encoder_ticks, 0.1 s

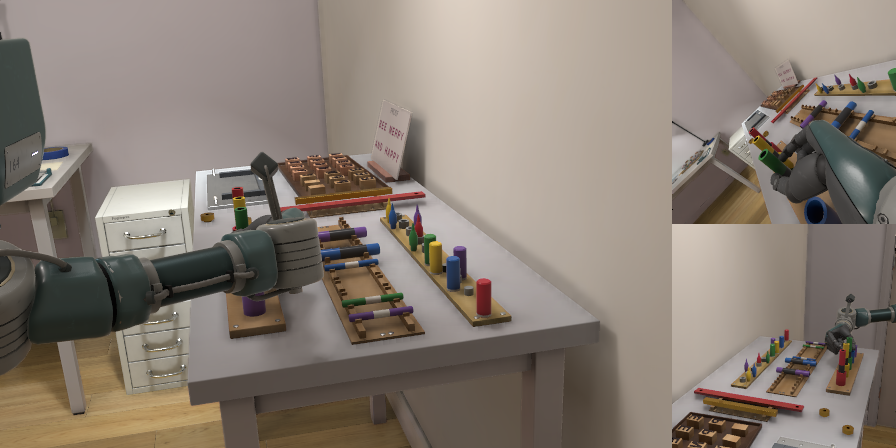R joints 47 53 -60 96 143 -62 -7, 425 -48 882, -70 66 -26, 69 73 -2, 10, tips 15 28 124, 15 62 126, 7 45 62, -10 43 56, -22 42 51. Torso joints 597. Base. Camera 526 -985 1177, 3 95 -30, 100 -5 -7
2579,2656,1361,3136,3676,1345,1971,10,15,28,124,15,62,126,7,45,62,-10,43,56,-22,42,51,597,0,0,2048

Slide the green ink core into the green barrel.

2579,2656,1361,3136,3675,1345,1971,17,15,25,124,15,68,126,7,44,67,-10,41,60,-22,40,54,597,0,0,2048
